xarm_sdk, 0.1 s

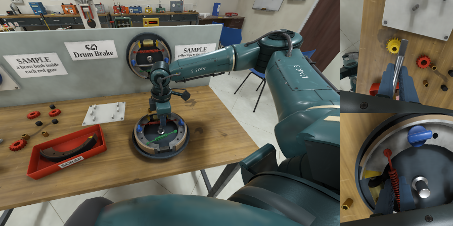R 437 -188 51, 1 1 -100, -96 30 -1, 11. L 543 393 154, 0 0 -100, 96 -30 0, 10. Base. Head -29 43. Camera 101 -39 436, 65 -35 -68, -48 -88 0
right.set_servo_cartesian([437.5, -187.8, 50.7, -179.7, 0.6, -107.2])
right.set_gripper_position(83)
left.set_servo_cartesian([542.8, 392.7, 153.7, -179.9, 0.1, 72.8])
left.set_gripper_position(79)
base.move(0.0, 0.0, 0.0)
head.move(-28.5, 42.7)

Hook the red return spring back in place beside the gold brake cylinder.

right.set_servo_cartesian([437.0, -188.7, 45.7, -179.8, 0.4, -107.1])
right.set_gripper_position(0)
left.set_servo_cartesian([543.7, 392.4, 153.6, -179.8, 0.1, 72.8])
left.set_gripper_position(0)
head.move(-28.4, 42.7)
